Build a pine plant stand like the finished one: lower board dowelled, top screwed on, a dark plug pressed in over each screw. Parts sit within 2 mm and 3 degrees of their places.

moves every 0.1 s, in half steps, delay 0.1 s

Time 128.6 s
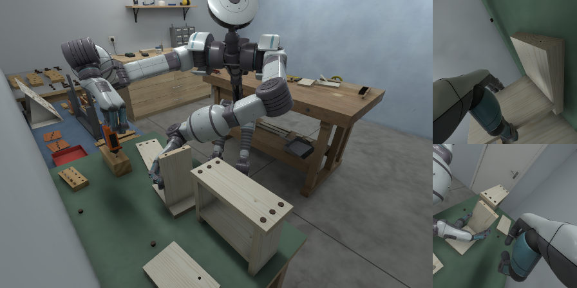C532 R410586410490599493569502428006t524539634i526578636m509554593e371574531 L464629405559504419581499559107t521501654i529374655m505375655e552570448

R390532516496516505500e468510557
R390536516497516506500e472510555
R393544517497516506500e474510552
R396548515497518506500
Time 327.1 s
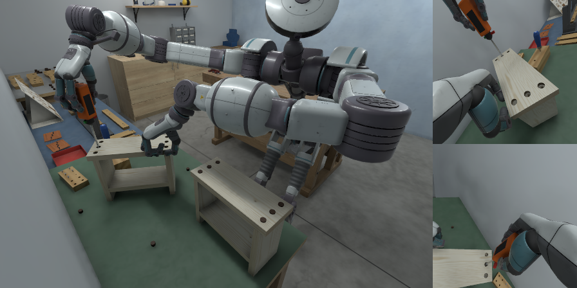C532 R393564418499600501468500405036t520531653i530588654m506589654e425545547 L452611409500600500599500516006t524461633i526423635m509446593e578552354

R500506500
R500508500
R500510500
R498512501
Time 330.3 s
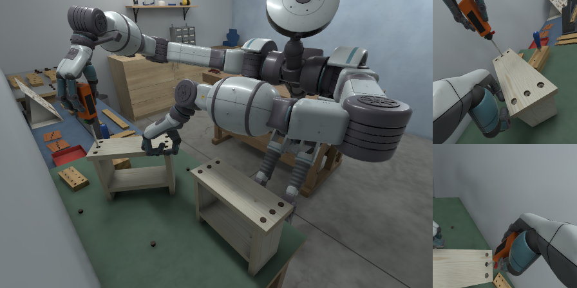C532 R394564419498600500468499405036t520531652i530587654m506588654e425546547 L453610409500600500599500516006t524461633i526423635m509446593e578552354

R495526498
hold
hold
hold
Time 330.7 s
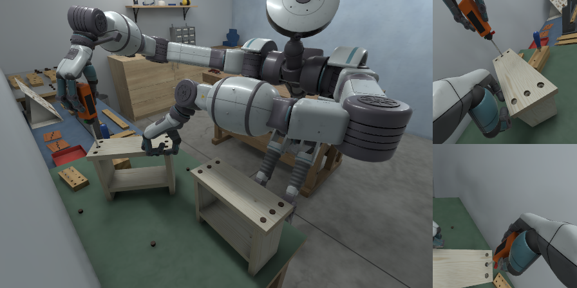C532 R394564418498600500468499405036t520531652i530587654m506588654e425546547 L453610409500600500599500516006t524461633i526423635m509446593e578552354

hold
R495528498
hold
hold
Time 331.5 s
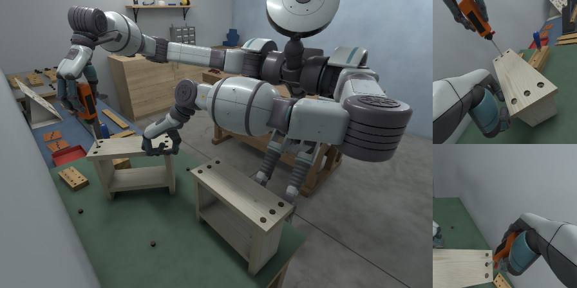C532 R394564419498600500468499405036t520531652i530587654m506588654e425546548 L453610409500600500599500516006t524461633i526423635m509446593e578552354

hold
hold
hold
R495528498
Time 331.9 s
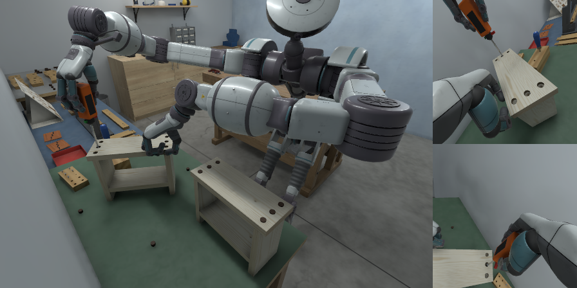C532 R394564419498600500468499405036t520531652i530587654m506588654e425546548 L453610409500600500599500516006t524461633i526423635m509446593e578552354

R495524498
R495520498
R495514498
R495510498
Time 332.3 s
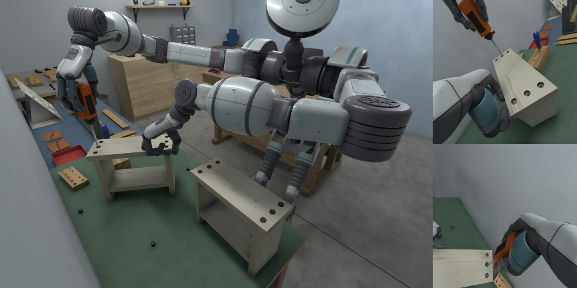C532 R394564418499600500468500405036t520531652i530587654m506588654e425546547 L452610409500600500599500516006t524461633i526423635m509446593e578552354

R496504500
R497498499
R500494500
R500494500
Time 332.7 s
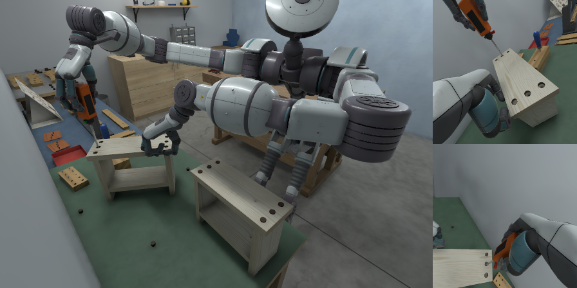C532 R393563418499600501468500405036t520531653i530587654m506589654e425546547 L452611409500600500599500516006t524461633i526423635m509446593e578552354

R500492500
hold
hold
hold
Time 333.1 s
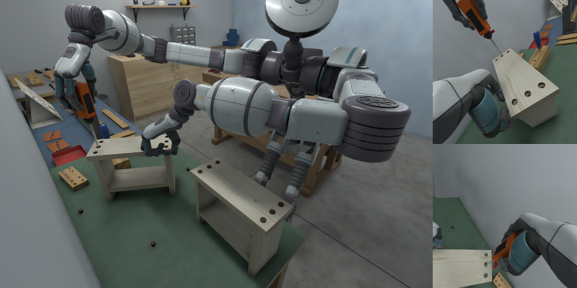C532 R393563418499600501468500405036t520531653i530587654m506589654e425546546 L452611409500600500599500516006t524461633i526423635m509446593e578552354

R500498500
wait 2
L502496499
L501492497
L499480494e504482500
L497468495
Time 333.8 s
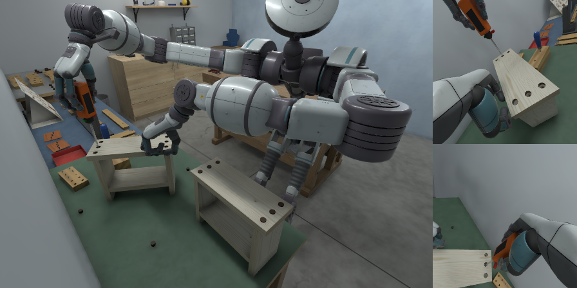C532 R393562418499600501468500405036t520531653i530587654m506589654e425545546 L452610409500600500599500516006t524461633i526423635m509446593e578550354

L495458498500504500500
L494460506500510500500
L489466509500520500500
L485478511500530500500
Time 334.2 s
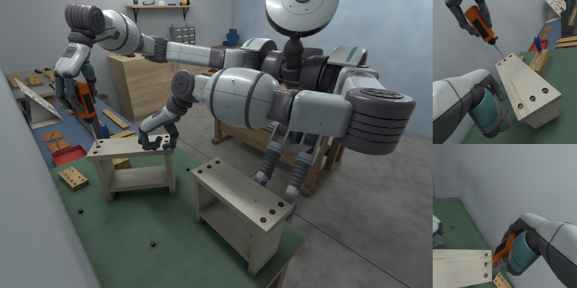C532 R393562418499600501468500405036t520531653i530587654m506589654e425545547 L450601409500600499600500509006t524461633i526423635m509446593e578547354

L485490513500536500500
L486494515501540502500e490508503
L486494515500540500500e489510504
L485494513500540500500
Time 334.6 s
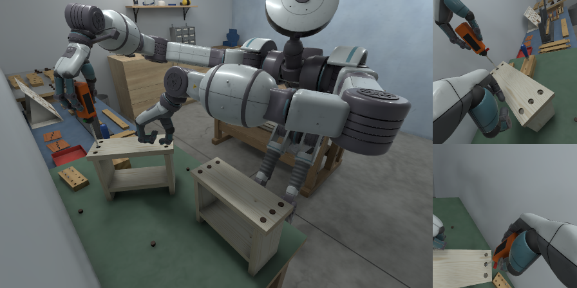C532 R393563418499600501468500405036t520531653i530587654m506589654e425545546 L448599411500600499599500485006t524461633i526423635m509446593e575548355

L486494515502542499500
L486496515502542499500
L485496513501540502500
L485494513501540502500
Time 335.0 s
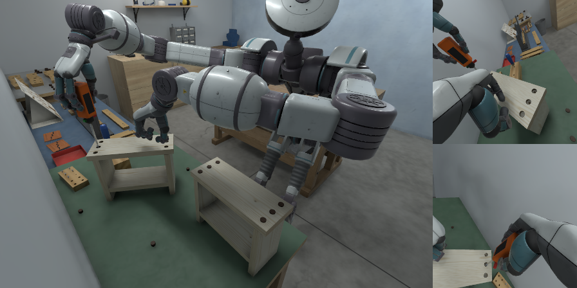C532 R393563418499600501468500405036t520531653i530587654m506589654e425545547 L444598415500600500589500454006t524461633i526423635m509446593e570554357

L486496515500542500500e464520518
L486494515500542500500
R501498502 L484496516500540500500
L485496513500540500500
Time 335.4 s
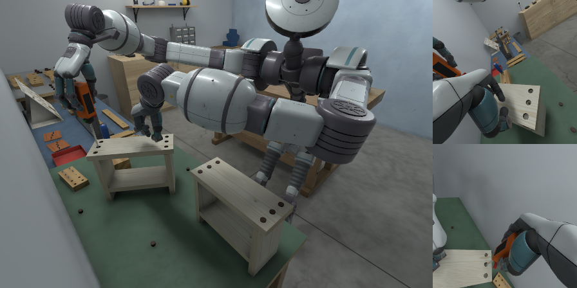C532 R393563418499600501468500405036t520531653i530587654m506589654e425546546 L441597417500600500574500433006t524461633i526423635m509446593e563558361

L486496515499540498500
L486494515499540498500e450504533
L484496516500540500500e451502535
L484494516500542500500
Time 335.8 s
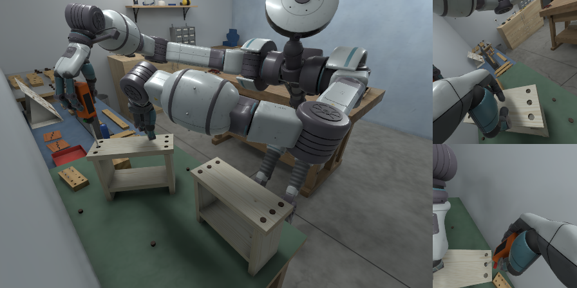C532 R393563418499600501468500405036t520531653i530587654m506589654e425546546 L438596421500600500549500413006t524461633i526423635m509446593e554560368

L486496515500540500500
L486496515498538501500
L488496511498532501500
L492496509499526498500
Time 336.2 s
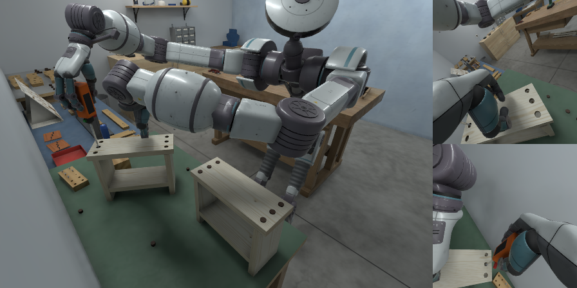C532 R393563418499600501468500405036t520531653i530587654m506589654e425545547 L435595423499600500526500403006t524461633i526423635m509446593e544561375

L496498505499514498500
hold
hold
hold
